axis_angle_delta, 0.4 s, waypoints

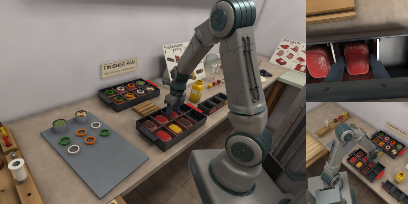R 193 -372 36, 0 0 -100, -82 -57 0, 53. Base. Camera 473 369 578, -19 -83 -53, -98 15 12

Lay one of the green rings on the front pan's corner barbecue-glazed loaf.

position: 1.0 0.3 4.5; rotation: -0.05 -0.04 1.00 0.6; gripper: 5.7
base: 0.0 0.0 0.0
